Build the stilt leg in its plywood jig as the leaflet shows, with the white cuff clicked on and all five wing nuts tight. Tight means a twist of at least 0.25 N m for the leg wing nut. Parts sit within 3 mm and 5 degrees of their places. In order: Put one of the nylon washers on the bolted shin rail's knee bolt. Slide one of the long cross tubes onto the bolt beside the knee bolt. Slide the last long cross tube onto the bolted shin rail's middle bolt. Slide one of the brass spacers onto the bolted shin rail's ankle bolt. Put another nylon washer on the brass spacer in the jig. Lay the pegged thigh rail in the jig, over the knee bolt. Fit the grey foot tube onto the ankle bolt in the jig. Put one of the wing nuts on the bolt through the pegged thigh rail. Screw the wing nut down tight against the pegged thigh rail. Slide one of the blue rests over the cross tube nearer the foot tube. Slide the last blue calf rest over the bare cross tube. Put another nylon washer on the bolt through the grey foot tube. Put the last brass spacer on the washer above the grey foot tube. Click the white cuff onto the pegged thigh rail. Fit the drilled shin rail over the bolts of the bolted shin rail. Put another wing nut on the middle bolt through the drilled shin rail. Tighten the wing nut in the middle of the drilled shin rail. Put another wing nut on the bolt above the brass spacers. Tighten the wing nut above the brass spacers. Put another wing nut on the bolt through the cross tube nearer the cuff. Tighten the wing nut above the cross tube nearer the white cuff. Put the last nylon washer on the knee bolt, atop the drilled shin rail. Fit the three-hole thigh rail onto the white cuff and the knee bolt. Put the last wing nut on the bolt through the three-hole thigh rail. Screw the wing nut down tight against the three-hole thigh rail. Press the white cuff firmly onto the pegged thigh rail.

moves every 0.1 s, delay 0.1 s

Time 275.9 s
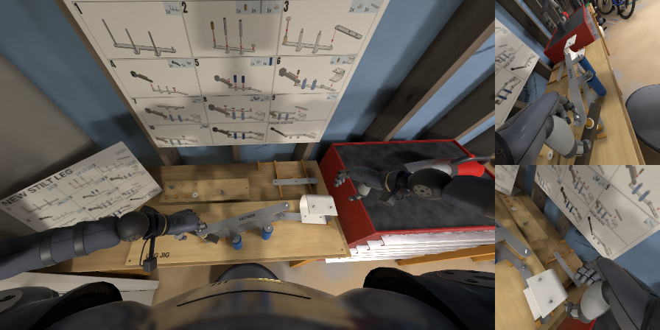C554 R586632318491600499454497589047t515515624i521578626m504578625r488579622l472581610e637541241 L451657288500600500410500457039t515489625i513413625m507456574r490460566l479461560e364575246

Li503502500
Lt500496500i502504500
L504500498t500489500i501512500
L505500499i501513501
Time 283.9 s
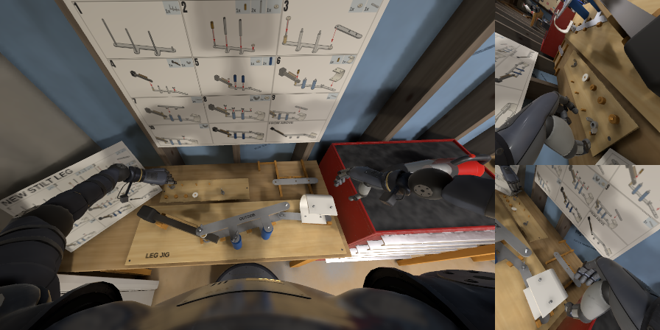C554 R586632318491600499454497589047t515515624i521578626m504578625r488579622l472581610e637540241 L399682354501594535400503495035t515488624i515418625m506457575r490460566l479461559e386594276

hold
L501506501500502500500
L500514500499503500500
L501517500
L501515500500501500500
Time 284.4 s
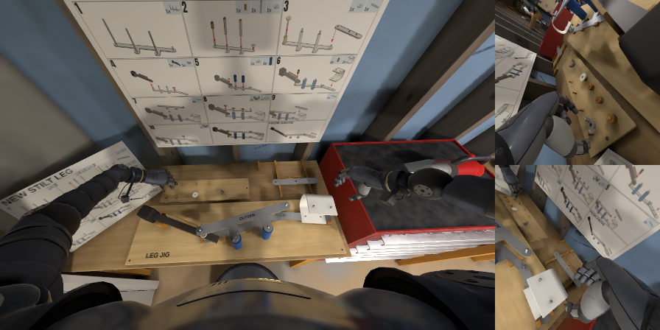C554 R586632318491600499454497589047t515515624i521578626m504578625r488579622l472581610e637540241 L399685354502594534400503498035t515488624i515418625m506457575r490460566l479461559e390596278

L501510499
L500504499
hold
hold
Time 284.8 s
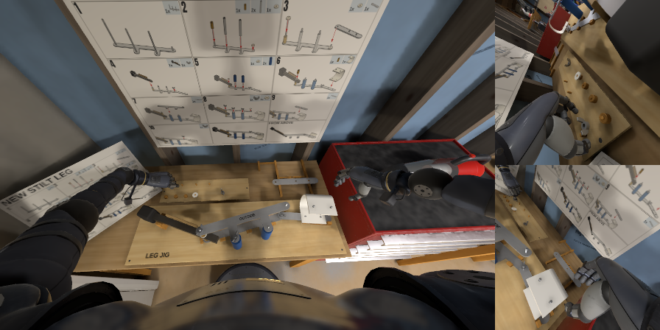C554 R586632318491600499454497589047t515515624i521578626m504578625r488579622l472581610e637540241 L399689354503594534400503499035t515488624i515418625m506457575r490460566l479461559e395598281

Lt500498500i500503500
Lt500495500i500505500
Li500505500
Lt500496500i500505500
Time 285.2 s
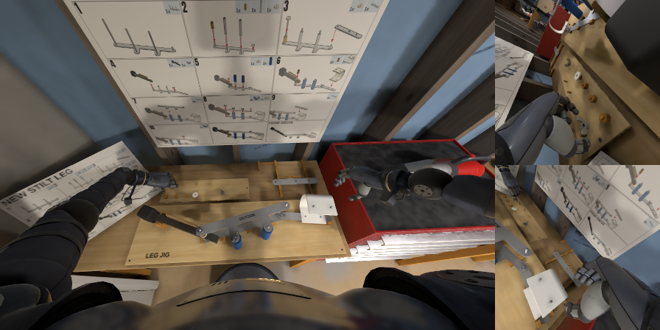C554 R586632318491600499454497589047t515515624i521578626m504578625r488579622l472581610e637540241 L399689354502594534400503499030t515485624i515422625m506457575r490460566l479461559e395598281

Lt500496500i500504500
Li500504500
Lt500496500i500503500
Lt500496500i500504500
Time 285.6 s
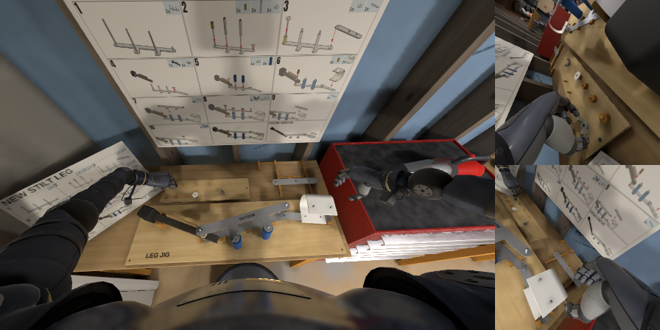C554 R586632318491600499454497589047t515515624i521578626m504578625r488579622l472581610e637540241 L399689354502594534400503499024t515480624i515427625m506457575r490460566l479461559e395598281

Lt500496500
L500500500t500499500i500501500
Lt500495499i500505499m500500498r500500499l500500499
Lt500491498i501509498m500500497r500500497l501500497
Lt501490498i502510498m500500497
Lt501489498i502511498m500500497r500500497l501499497
Li501511498m500500497r500500497l501500497
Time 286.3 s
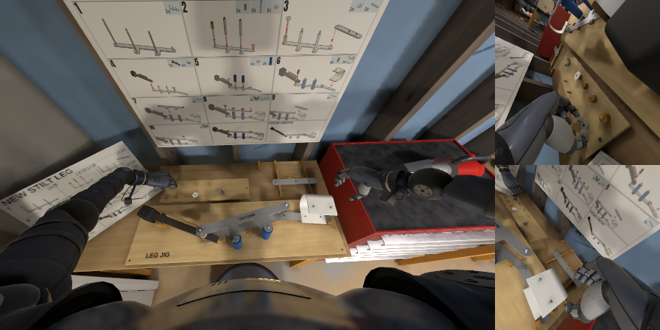C554 R586632318491600499454497589047t515515624i521578626m504578625r488579622l472581610e637540241 L399689354502594534400503499020t515478624i515429625m507457572r490460564l479461557e395598281

Lm500500497r500500497l500500498
Lm500500497r500500497l500500498
hold
L501492500m500500497r500499497l500499498
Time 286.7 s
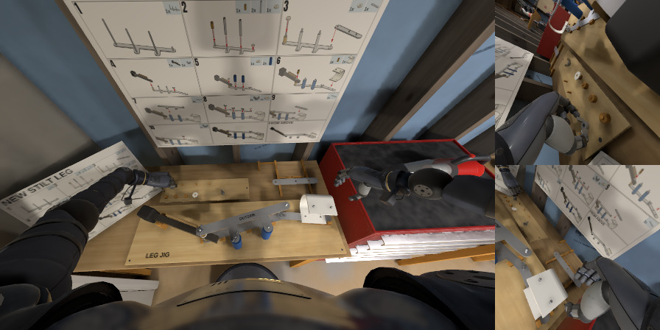C554 R586632318491600499454497589047t515515624i521578626m504578625r488579622l472581610e637540241 L399689354502594534400503499020t515478624i515429625m507457568r491460560l479461554e395598281

L504482499
L512477493500499500500m500500497e466481478
L524476487500498500500m500499498r499499499l500499499
L533477483500498500500
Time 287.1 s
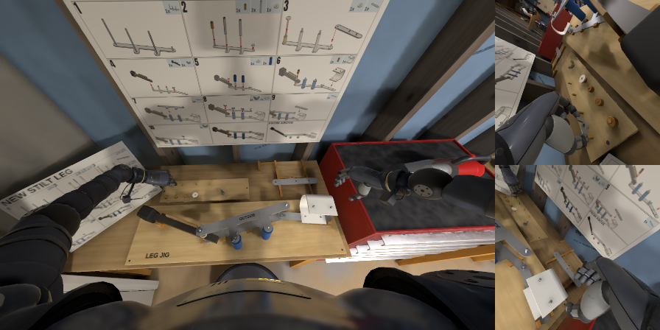C554 R586632317491600498454497589047t515515624i521578626m504578625r488579622l472581610e637540241 L402683353502594534400503498020t515478624i515429625m507457565r491459558l479460552e386594275

L541478480500498499500
L546479478500497499500m500499499r500499499l500499499
L547482477500497499500
L547483477500497499500e490482497
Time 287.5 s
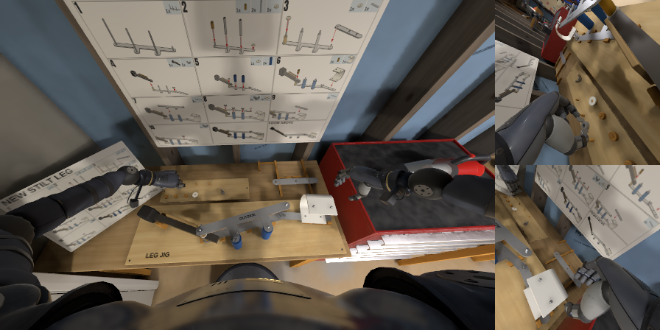C554 R586632318491600499454497589047t515515624i521578626m504578625r488579622l472581610e637540241 L418674345500594534400502494021t515478624i515429625m507455563r490458557l478459551e375586267

L547484477500497499500
L545485478500497500500
L542487479500497500500
L539487481499497499500
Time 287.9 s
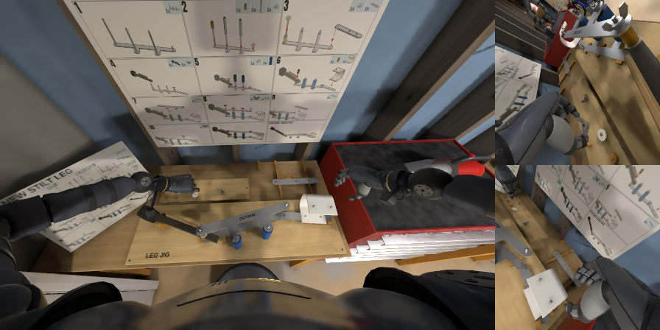C554 R586632318491600499454497589047t515515624i521578626m504578625r488579622l472581610e637540241 L438667335498594534401502489021t515478624i515429625m507455563r490458556l478458551e372578267

L541486480499497499500e504511498
L542486479500497499500e506523492
L542486478500496500500e509526494
L545485478500496500500e513527499
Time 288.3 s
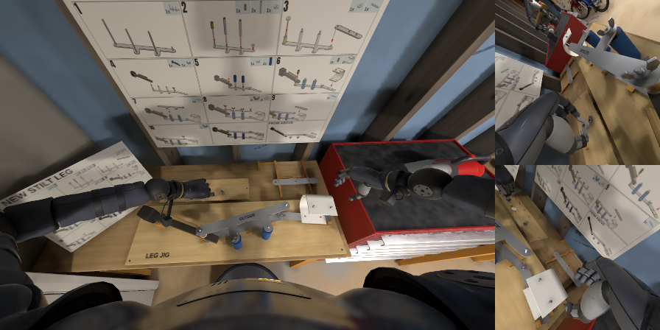C554 R586632318491600499454497589047t515515624i521578626m504578625r488579622l472581610e637540241 L456661325498594534401503485021t515478624i515429625m507455563r490458556l478458551e374582267

L546484478500495500500e517528502
L546484478500495500500
L546484478501496500500
L547485477501497500500
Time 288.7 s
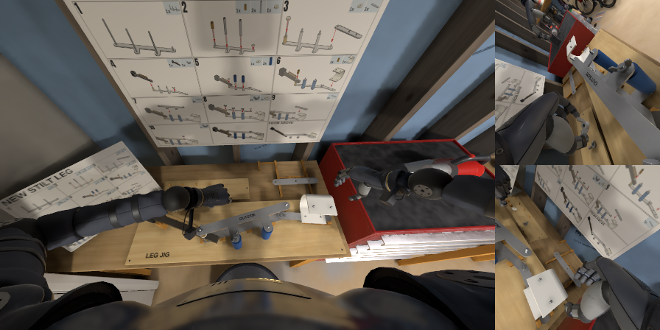C554 R586632318491600499454497589047t515515624i521578626m504578625r488579622l472581610e637540241 L475654316496594533402503479021t515478624i515429625m507455563r490458556l478458551e381594268

L547485477500497500500
L547485477500497500500
L547486477500497500500
L547489477500497500500
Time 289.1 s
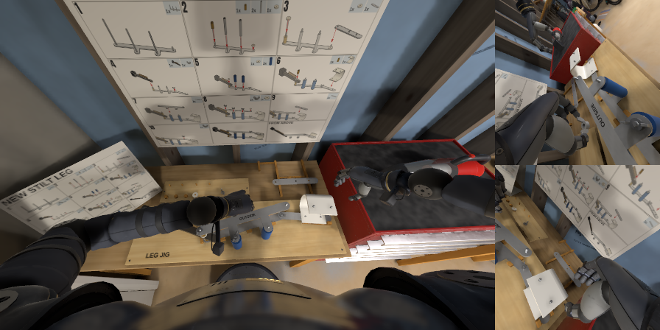C554 R586632318491600499454497589047t515515624i521578626m504578625r488579622l472581610e637540241 L496648306494594534404503474021t515478624i515429625m507455563r490458556l478458551e396607272

L545495477500497500500e550523506
L541502479
L529509485500498500500
L515514491
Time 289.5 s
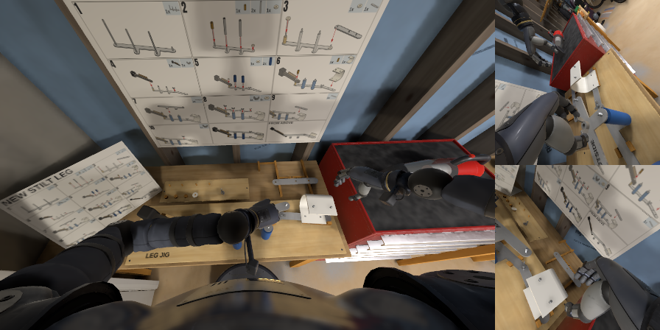C554 R586632318491600499454497589047t515515624i521578626m504578625r488579622l472581610e636540241 L515646296493594533405503470021t515478624i515429625m507455563r490458556l478458551e417618274

L505512496
hold
L500501500
hold
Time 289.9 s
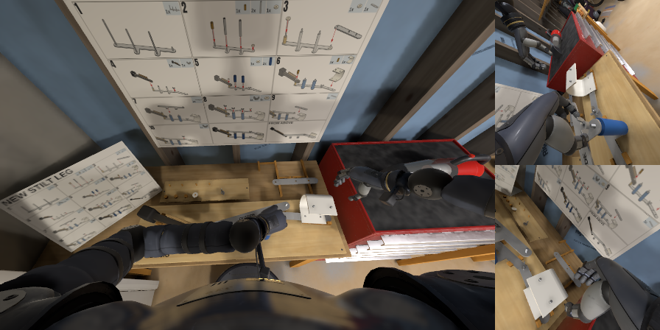C554 R586632318491600499454497589047t515515624i521578626m504578625r488579622l472581610e637541241 L519650294492594533405503469021t515478624i515429625m507455563r490458556l478458551e421621272

hold
hold
hold
L500501499
